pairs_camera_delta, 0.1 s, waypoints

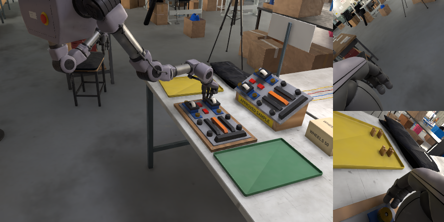R 225 -74 1582, -3 86 51, 54 -42 73, 39, tips 14 23 124, 23 77 125, 5 77 125, -11 40 65, -27 38 59. L -377 -375 1728, -2 87 50, -5 50 -87, 60, tips 15 -9 124, 24 -84 125, 5 -84 125, -11 -40 66, -27 -38 60. Base. Camera 773, 2 -86 -50

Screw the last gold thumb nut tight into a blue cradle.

R: position x=-1 y=+0 z=+0 rotation rx=+0.4 ry=-0.4 rz=-0.1 grip=-3 thumb thumb_x=+0 thumb_y=+0 thumb_z=+0 index index_x=+0 index_y=-5 index_z=+0 middle middle_x=+0 middle_y=-6 middle_z=+0 ring ring_x=+0 ring_y=+0 ring_z=+1 little little_x=+0 little_y=+0 little_z=+0 | L: position x=+0 y=+0 z=+1 rotation rx=+0.0 ry=+0.0 rz=+0.0 grip=-1 thumb thumb_x=+0 thumb_y=+0 thumb_z=+0 index index_x=+0 index_y=+0 index_z=+0 middle middle_x=+0 middle_y=+0 middle_z=+0 ring ring_x=+0 ring_y=+0 ring_z=-1 little little_x=+0 little_y=+0 little_z=+0 | base forward=+0 left=+0 turn_left=+0.0
